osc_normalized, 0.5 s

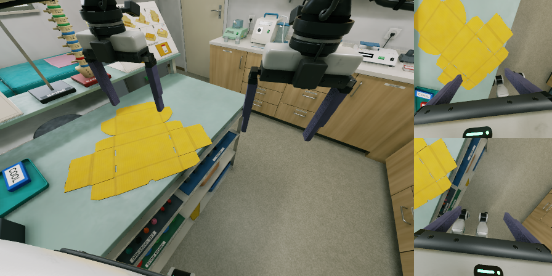R 433 -81 262, 0 0 -100, 0 -100 0, 128. L 465 286 261, 0 0 -100, 0 -100 0, 128. Base. Camera 149 17 497, 68 15 -72, 21 -98 0

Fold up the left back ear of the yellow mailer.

[0.000, 0.000, 0.000, 0.000, 0.000, 0.000, -1.00, 0.000, 0.000, 0.000, 0.000, 0.000, 0.000, -1.00, 0.000, 0.000, 0.475]
